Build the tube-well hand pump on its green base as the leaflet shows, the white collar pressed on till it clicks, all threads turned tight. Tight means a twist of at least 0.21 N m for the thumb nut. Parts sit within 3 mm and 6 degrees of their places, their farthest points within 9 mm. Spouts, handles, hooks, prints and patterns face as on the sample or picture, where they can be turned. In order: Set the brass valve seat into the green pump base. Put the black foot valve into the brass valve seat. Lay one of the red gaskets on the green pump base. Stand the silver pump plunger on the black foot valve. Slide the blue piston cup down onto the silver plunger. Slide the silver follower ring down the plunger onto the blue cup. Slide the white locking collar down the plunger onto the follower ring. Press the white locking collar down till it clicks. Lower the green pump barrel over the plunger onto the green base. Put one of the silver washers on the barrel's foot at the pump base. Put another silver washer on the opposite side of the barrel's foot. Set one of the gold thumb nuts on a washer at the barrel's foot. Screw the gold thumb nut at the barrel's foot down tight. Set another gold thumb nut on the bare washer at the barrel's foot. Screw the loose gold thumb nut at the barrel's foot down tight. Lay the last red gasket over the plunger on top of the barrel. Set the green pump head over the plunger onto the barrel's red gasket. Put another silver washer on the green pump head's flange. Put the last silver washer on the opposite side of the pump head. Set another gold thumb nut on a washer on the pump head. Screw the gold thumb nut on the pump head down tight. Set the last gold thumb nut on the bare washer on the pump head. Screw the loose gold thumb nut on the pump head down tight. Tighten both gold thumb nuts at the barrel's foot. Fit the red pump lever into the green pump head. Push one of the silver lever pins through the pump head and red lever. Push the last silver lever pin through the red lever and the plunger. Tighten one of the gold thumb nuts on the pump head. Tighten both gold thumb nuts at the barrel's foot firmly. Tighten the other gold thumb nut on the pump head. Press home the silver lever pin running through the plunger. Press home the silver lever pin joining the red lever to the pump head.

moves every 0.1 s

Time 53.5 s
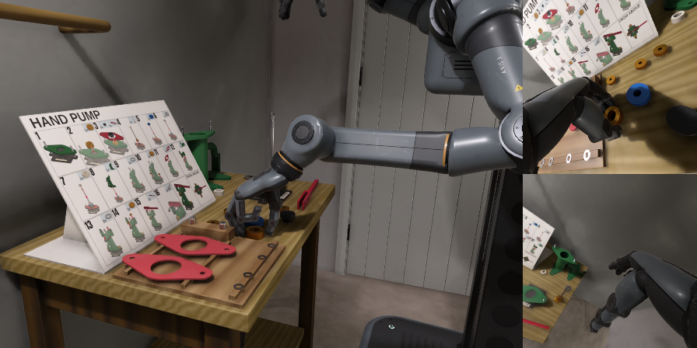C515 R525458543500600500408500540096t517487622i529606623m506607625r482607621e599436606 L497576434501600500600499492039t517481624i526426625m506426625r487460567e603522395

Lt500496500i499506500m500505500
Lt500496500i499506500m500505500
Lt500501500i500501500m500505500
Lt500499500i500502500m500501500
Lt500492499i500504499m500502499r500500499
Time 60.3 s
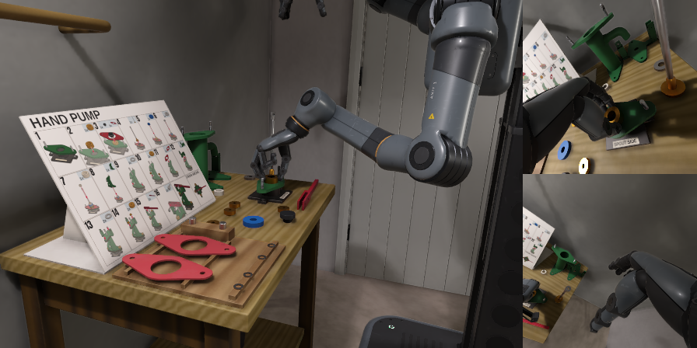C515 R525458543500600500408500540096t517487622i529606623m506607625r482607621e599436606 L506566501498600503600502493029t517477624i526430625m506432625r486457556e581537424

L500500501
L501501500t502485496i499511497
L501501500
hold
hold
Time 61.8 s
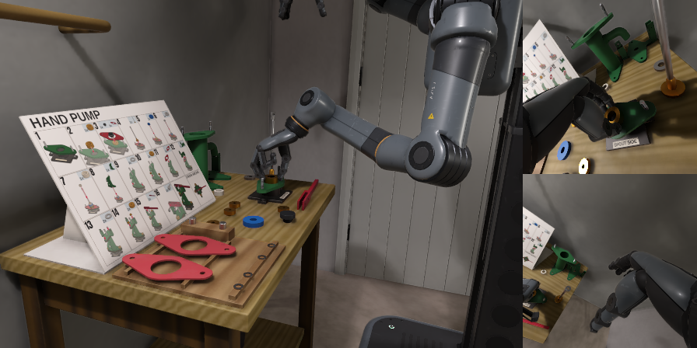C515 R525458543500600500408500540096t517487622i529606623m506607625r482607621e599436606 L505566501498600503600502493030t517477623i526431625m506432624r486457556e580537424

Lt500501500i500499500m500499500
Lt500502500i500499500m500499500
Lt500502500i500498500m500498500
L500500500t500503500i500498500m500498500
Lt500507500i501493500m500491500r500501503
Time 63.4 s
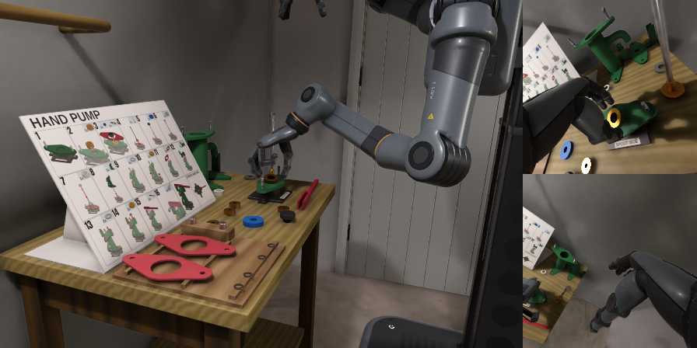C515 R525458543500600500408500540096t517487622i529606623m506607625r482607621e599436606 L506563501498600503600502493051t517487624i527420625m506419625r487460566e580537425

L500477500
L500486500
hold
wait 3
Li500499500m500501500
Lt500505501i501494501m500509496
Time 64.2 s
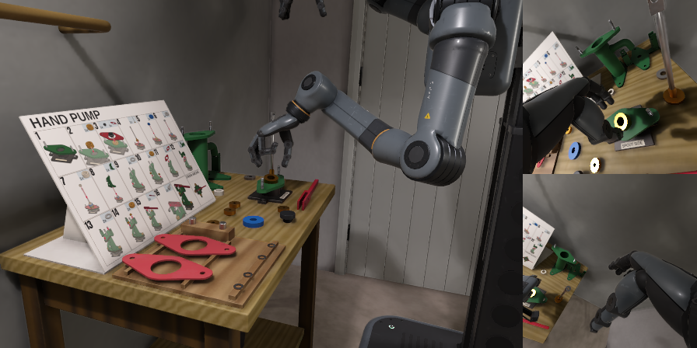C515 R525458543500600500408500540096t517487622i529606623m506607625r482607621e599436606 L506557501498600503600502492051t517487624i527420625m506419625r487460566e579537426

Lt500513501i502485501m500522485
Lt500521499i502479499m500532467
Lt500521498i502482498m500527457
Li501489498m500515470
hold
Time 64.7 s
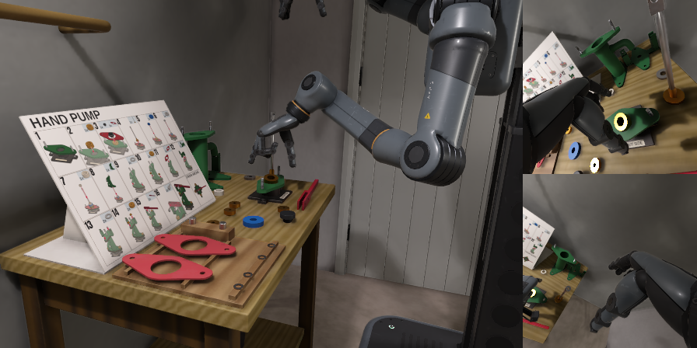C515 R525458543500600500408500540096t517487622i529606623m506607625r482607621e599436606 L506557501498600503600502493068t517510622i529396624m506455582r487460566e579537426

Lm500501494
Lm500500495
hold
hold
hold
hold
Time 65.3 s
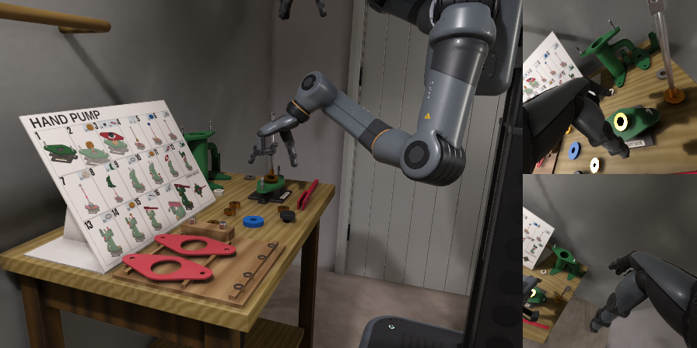C515 R525458543500600500408500540096t517487622i529606623m506607625r482607621e599436606 L506557501498600503600502493070t517513622i529396624m506456575r487460566e579537426

L509503504
L519507507499501499500
L523509508498501498500
L522509508498500498500
L518511506499500498500
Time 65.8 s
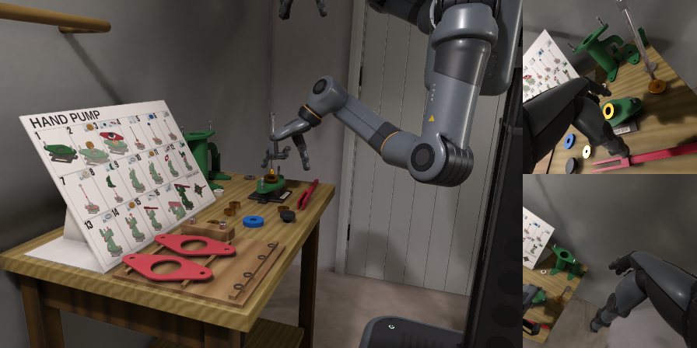C515 R525458543500600500408500540096t517487622i529606623m506607625r482607621e599436606 L514560504500600501600500492070t517513622i529396624m506456575r487460566e583538427

L513514503
L508514500
L503513499e501499494
L500508499
hold
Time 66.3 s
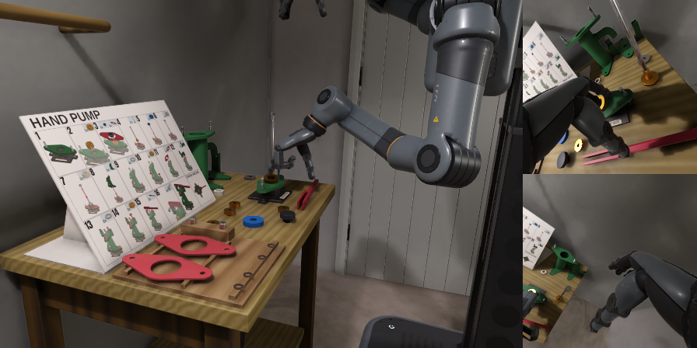C515 R525458543500600500408500540096t517487622i529606623m506607625r482607621e599436606 L518567504501600501600499492070t517513622i529396624m506456575r487460566e585538425

L500500500
hold
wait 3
L500500499
L500500498
L500499498
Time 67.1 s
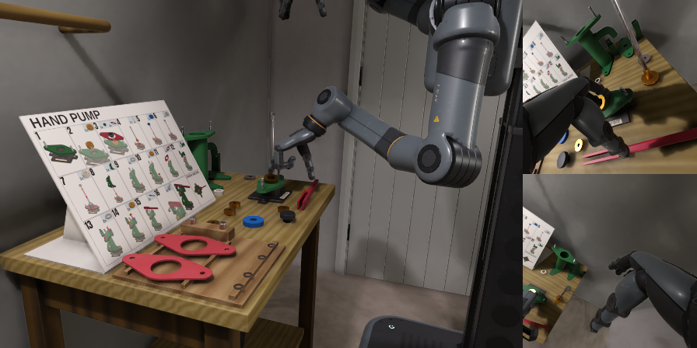C515 R525458543500600500408500540096t517487622i529606623m506607625r482607621e599436606 L518567504501600501600499492070t517513622i529396624m506456575r487460566e585538424

L500499498
L499500497
L499500497
hold
L500499498
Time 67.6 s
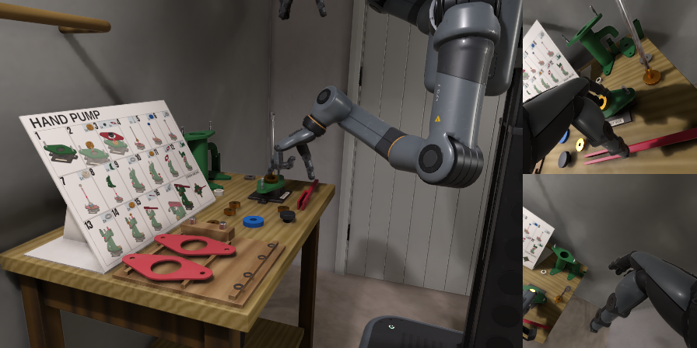C515 R525458543500600500408500540096t517487622i529606623m506607625r482607621e599436606 L518566503501600501600499492070t517513622i529396624m506456575r487460566e585537424

hold
hold
hold
hold
L499499504
L499495507
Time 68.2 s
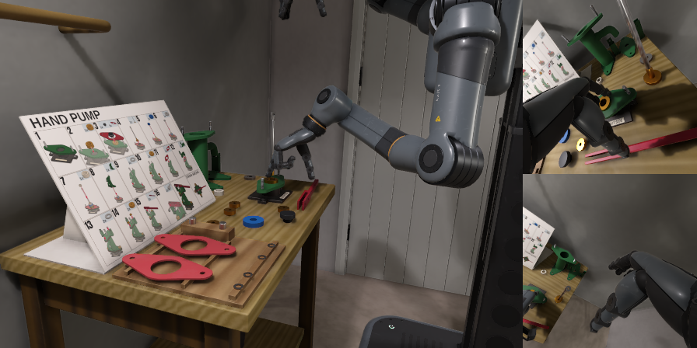C515 R525458543500600500408500540096t517487622i529606623m506607625r482607621e599436606 L518566502501600501600499492070t517513622i529396624m506456575r487460566e585538424

L499484506
L499476503
L500482501
L500494500499500500500
L500499500
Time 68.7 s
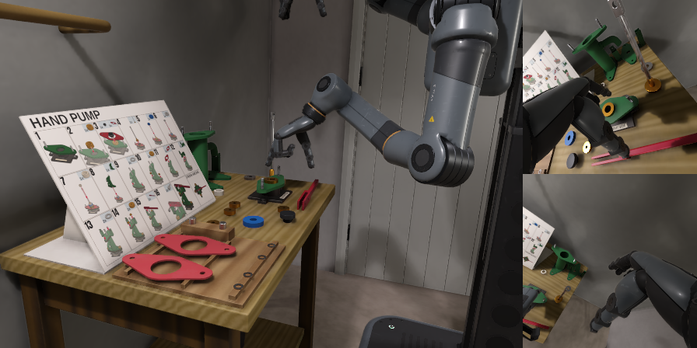C515 R525458543500600500408500540096t517487622i529606623m506607625r482607621e599436606 L517559504501600500600499492070t517513622i529396624m506456575r487460566e583538427

hold
hold
hold
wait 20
L495495487500499500500t500488502i499506501
L489490473t500482502i499511501
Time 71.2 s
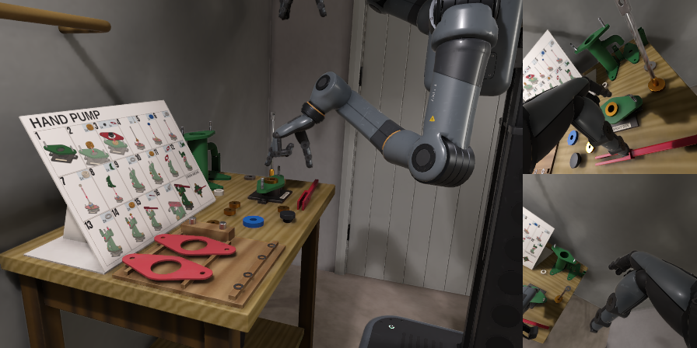C515 R525458544500600500408500540096t517487622i529606623m506607625r482607621e599436606 L516557501501600500600499492063t517507623i528400626m506456575r487460566e583538426

L485490462500499500500t500483501i499510500
L483493456t500487500i499508499e506491471
L484497452500501500500t500488500i499507499e509488467
L486502452500502500500t500490500i499511500e514486466
L491508453500503500500i499511500
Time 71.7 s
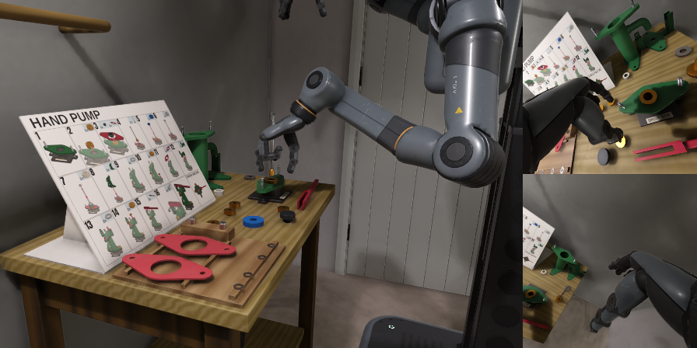C515 R525458543500600500408500540096t517487622i529606623m506607625r482607621e599436606 L508556477501600500600499491034t517486623i527416625m506456575r487460566e588533411

L496512452500505500500t500498500i500501500
L504517454500507500500t500493500i500503500m500500499r500500499
L511520458500508500500t500499500i500504500m500500501r500500501
L517521466500508501500i499507500m500500499r500499500
L518520475500507501500t500503500i500501500m500500501r500500501
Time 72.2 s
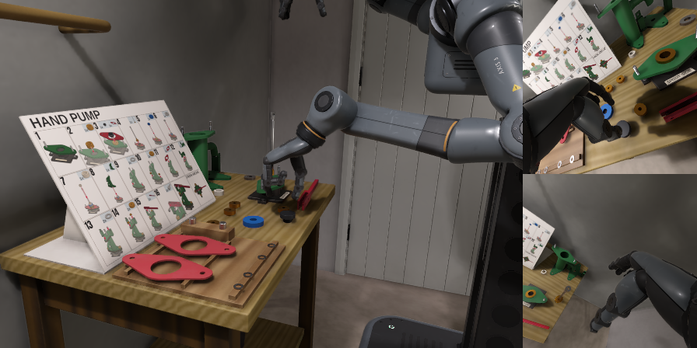C515 R525458543500600500408500540096t517487622i529606623m506607625r482607621e599436606 L511564457501600501598499479027t517483623i526422625m506456575r487460567e604521394

L512513487i500501500
hold
hold
L500500500
hold
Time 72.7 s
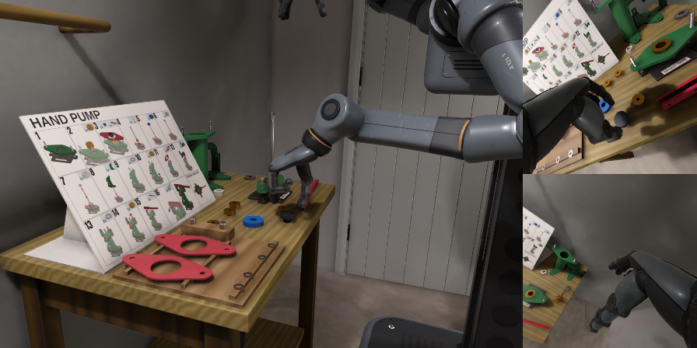C515 R525458543500600500408500540096t517487622i529606623m506607625r482607621e599436606 L514568454501600501597499476028t517484624i526423625m506456575r487460567e608518392

hold
hold
hold
L501508501
L501516501500501500500
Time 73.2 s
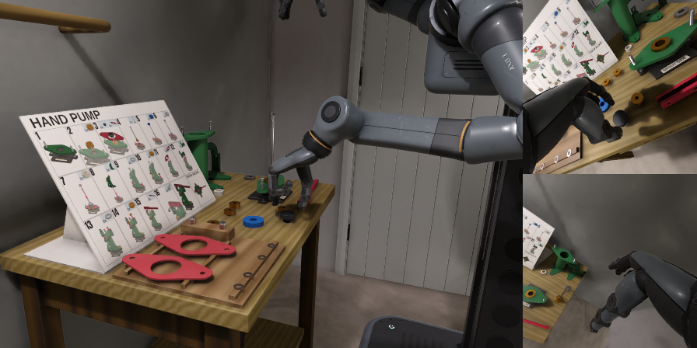C515 R525458543500600500408500540096t517487622i529606623m506607625r482607621e599436606 L514569454501600500597499476028t517484624i526423625m506456575r487460567e609518393

L501518501
L500514500
L500508500
hold
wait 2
Lt500495500i500506500
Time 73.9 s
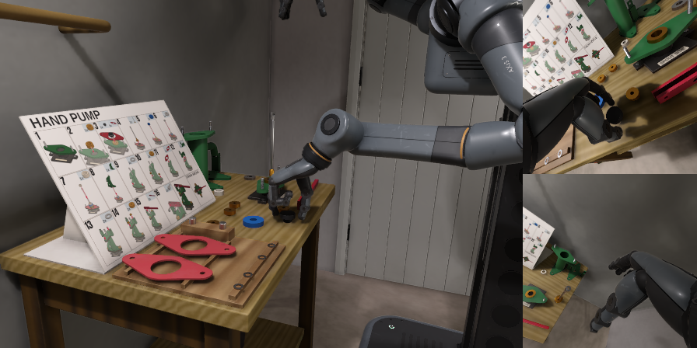C515 R525458543500600500408500540096t517487622i529606623m506607625r482607621e599436606 L514575454501600501597499475028t517484624i526423625m506456575r487460567e609519394

hold
Lt500495500i500506500
Lt500496500i500506500
Lt500496500i500506500
Lt500496500i500506500
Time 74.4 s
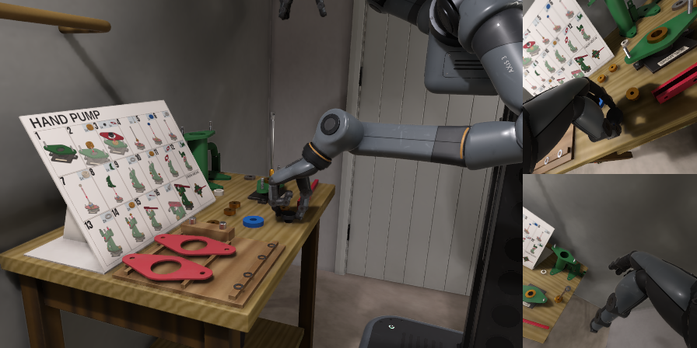C515 R525458543500600500408500540096t517487622i529606623m506607625r482607621e599436606 L514575454501600501597499475019t517479624i525431625m506456575r487460567e609519394

Lt500498500i500504499m500500499
Lt501494499i500507498m500500497r500500497
Lt501492498i499508497
Lt501490498i499509498m500500497r500500497
Lm500500497r500500497
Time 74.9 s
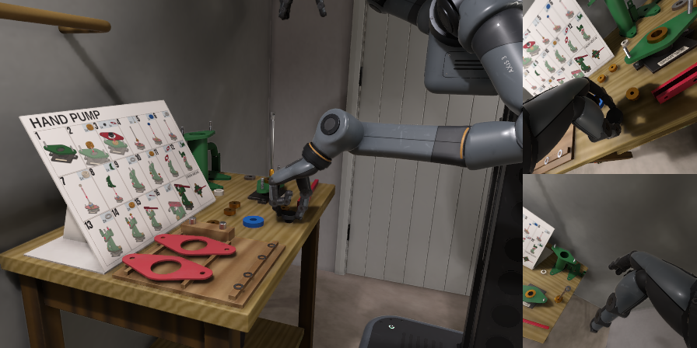C515 R525458543500600500408500540096t517487622i529606623m506607625r482607621e599436606 L514575454501600501597499475018t516479623i525433625m506456572r487460564e609519394

Lm500500497r500500497
Lm500500497r500500497
L499496501500501500500
L496488501500502500500m500500497r500500497
L489479507500505500500
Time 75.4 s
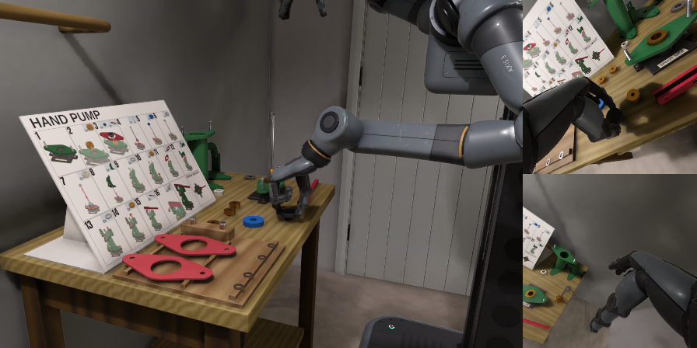C515 R525458543500600500408500540096t517487622i529606623m506607625r482607621e599436606 L514574454501600501597499474018t516478623i525433625m506456569r487460561e608519393

L481473516500509500500
L478470526500511500500t502491499m500500497r500499498
L482471533500509500500
L488473539500505500500e458509511
L492475544500502500500m500499499r500498499e459513518
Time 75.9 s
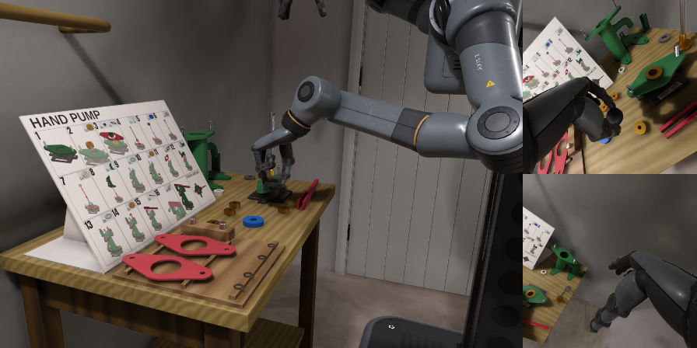C515 R525458543500600500408500540096t517487622i529606623m506607625r482607621e599436606 L505560466501600500592499460018t516478624i525433625m506456564r487459557e588521394

L495480546500500500500e463516527
L498487548500497500500
L501497547500494500500
L503509546500491500500
L504516537501490500500
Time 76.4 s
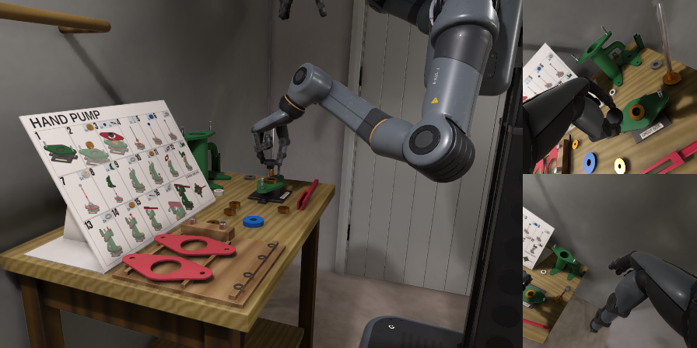C515 R525458543500600500408500540096t517487622i529606623m506607625r482607621e599436606 L504553491501600500594499465018t516478624i525433625m506455564r486457556e573530412

L504518523501492500500
L503516510500495500500
L502511503
L500506500
L500503499
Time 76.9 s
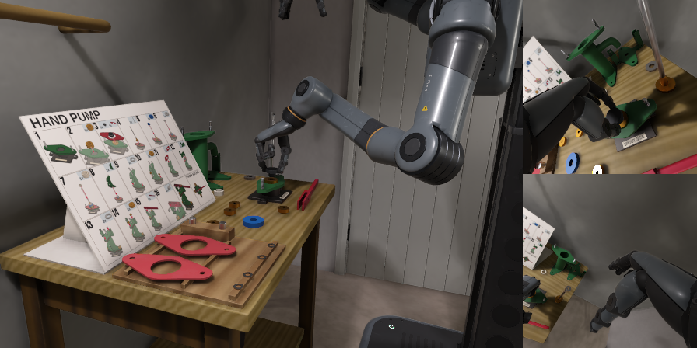C515 R525458543500600500408500540096t517487622i529606623m506607625r482607621e599436606 L505561500501600500597499475018t516478624i525433625m506455564r486457556e574533418

hold
hold
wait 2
L500501500
L499503500500500501500
L498505500
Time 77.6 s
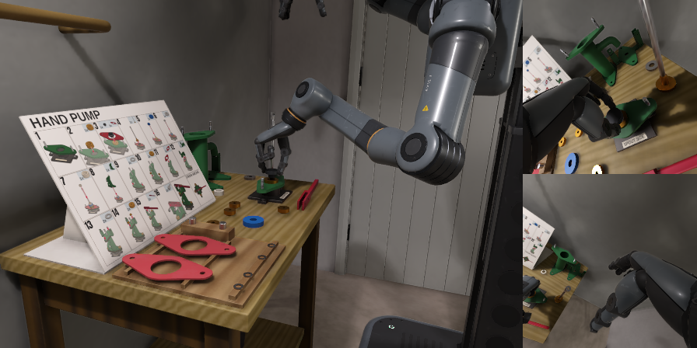C515 R525458543500600500408500540096t517487622i529606623m506607625r482607621e599436606 L505562500501600500597499475018t516478624i525433625m506455564r486457556e574533418

L499506500501500501500
L500506500
L500506499
L500505500
L500505500
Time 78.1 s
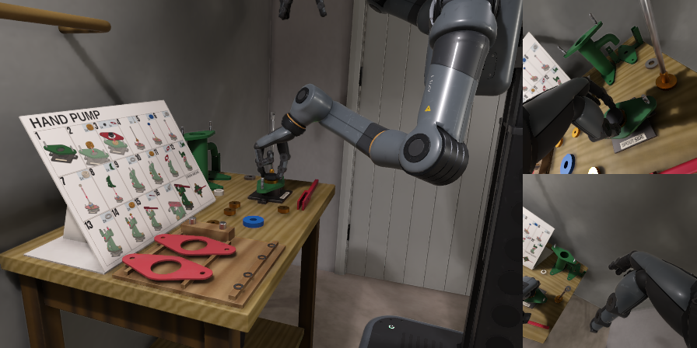C515 R525458543500600500408500540096t517487622i529606623m506607625r482607621e599436606 L505565500500600501597500475018t516478624i525433625m506455564r486457556e575533417

hold
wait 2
Lt502494499i499507498
Lt501498500i500502500
Lt500501500i500499500
Lt500501500i500498500
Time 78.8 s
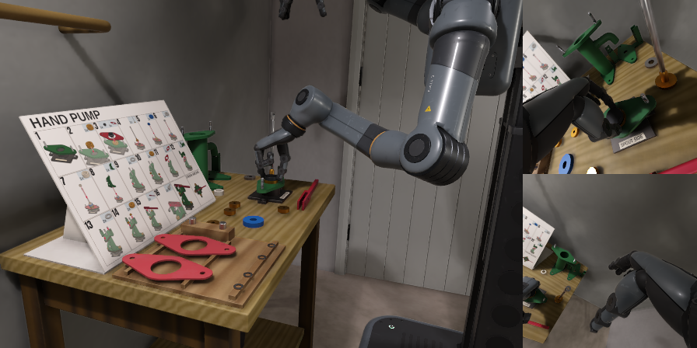C515 R525458543500600500408500540096t517487622i529606623m506607625r482607621e599436606 L505566500500600501597500475019t517479624i525432626m506455564r486457556e575533417

Lt500502500i500498500
Lt500503500i500498500
Lt500506500i501493500m500501502r500501502
Lt500506500i501492500m500500506r500501505
L500500500t500503500m500502507r500501505
Lm500501507r500501505
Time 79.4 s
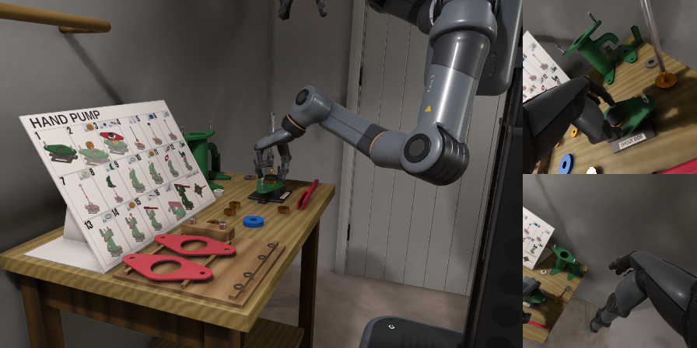C515 R525458543500600500408500540096t517487622i529606623m506607625r482607621e599436606 L505566500500600501597500475029t516485624i526424626m506456567r487458559e575534417

Lm500500505r500501505
Lm500499504r500501505
hold
hold
L500498500
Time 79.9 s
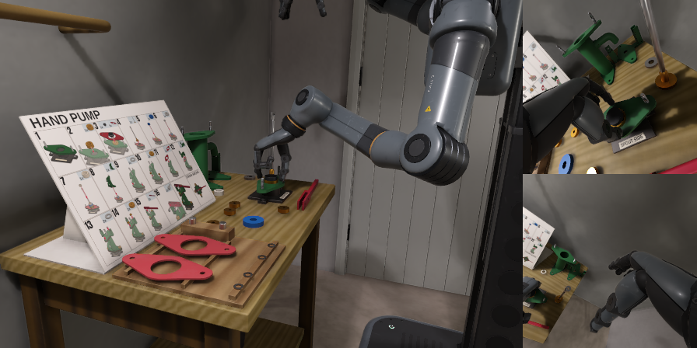C515 R525458543500600500408500540096t517487622i529606623m506607625r482607621e599436606 L505566500500600501597500475030t516485624i526422626m506456575r487460566e575534417

L500492500
L500485500
L500478500e491498501
L500476500
L500484500
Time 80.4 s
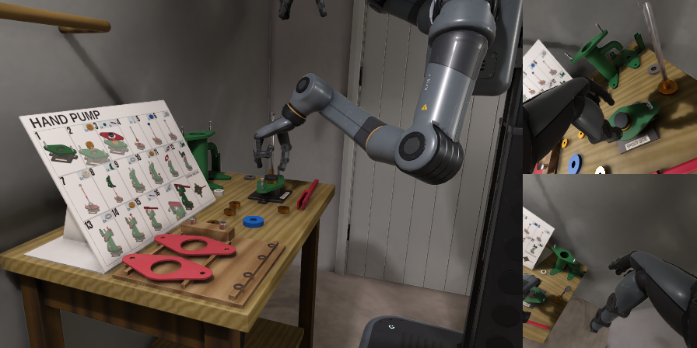C515 R525458543500600500408500540096t517487622i529606623m506607625r482607621e599436606 L505557499500600501597500475030t516485624i526422626m506456575r487460567e573533417

hold
hold
hold
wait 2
Re492511500
Re486521500
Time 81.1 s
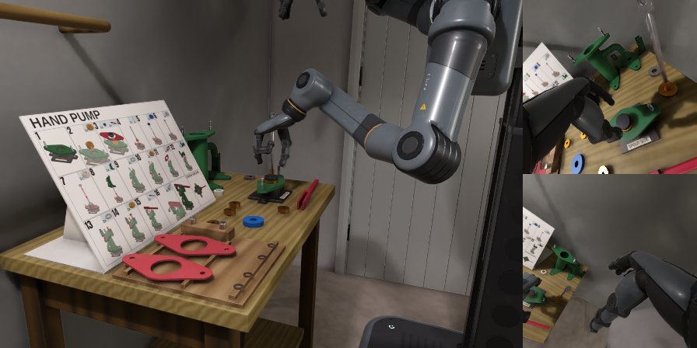C515 R525458543500600500408500540096t517487622i529606623m506607625r482607621e598438606 L505556500500600501597500475030t516485624i526422626m506456575r487460567e572533418

Re483526499 L500500500
Re484525498
R500499500
Re496506499
hold
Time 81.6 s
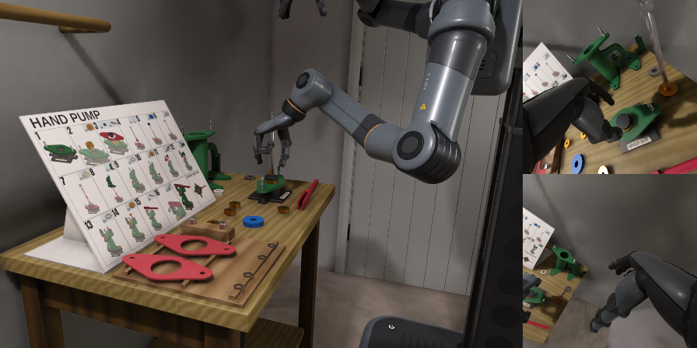C515 R525458543500600500408500540096t517487622i529606623m506607625r482607621e592447605 L505556500500600501597500475030t516485624i526422626m506456575r487460567e572533418

hold
hold
R496516500496499501500e510502507 L492500486500495500500t500501500i500499500
R492533500493498502500e517509513 L485501471500489500500t501507500i501494500
R490544501490498503500 L480501460500485500500t500512500i501488500
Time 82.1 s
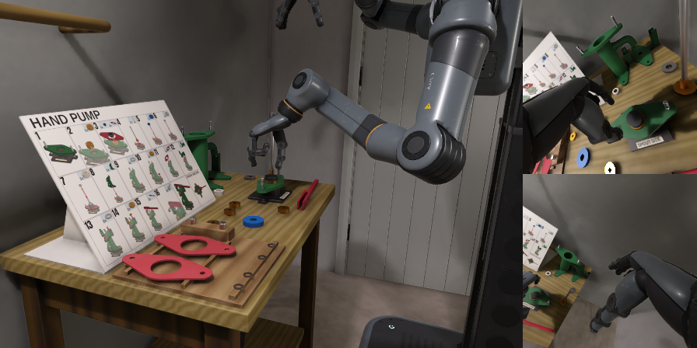C515 R523465543499600495408501539096t517487622i529606623m506607625r482607621e595449608 L501556494500600501598500483032t516487624i526421626m506456575r487460567e573532416

R489548501488497503500e514538513 L478501455500483500500t500515500i501485500
R488550501488497503500 L478500452499483500500i501489499
R487551500488497504500 L479500452499484499500
R488551499488497504500 L480500451500484500500
R488550500488497504500 L482501451500484500500e505495490
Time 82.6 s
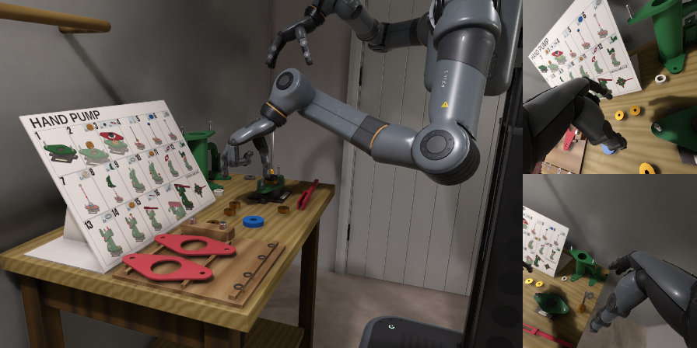C515 R515494543493596471405503532096t517487622i529606623m506607625r482607621e603469613 L489556466500600501599499516055t516502624i528406625m506456575r487460567e578531411

R488551501488497504500 L482500451499484500500e502495490
R487551501488497504500 L482501451499484500500e501496492
R487551500487497503500 L482501451499485500500
R487551500487498503500 L482501450500485500500
R487552500488498504500 L483502450500485500500
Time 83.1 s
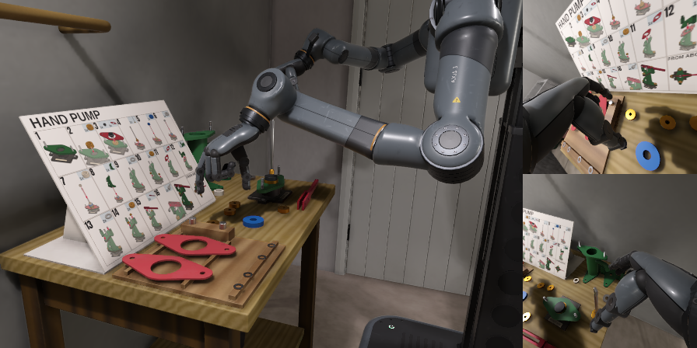C515 R509521542489586451404503526096t517487622i529606623m506607625r482607621e612486613 L479557439501600501590499543055t516502624i528406625m506456575r487460567e578529407

R487552500488497504500e509529492 L484503450499485500500
R487552500488497504500e506526491 L483503450499486500500
R486552501488497504500 L483504450500486500500
R486552501488498503500 L484506451500486500500e491494495
R486551500488498503500 L484508451499487500500
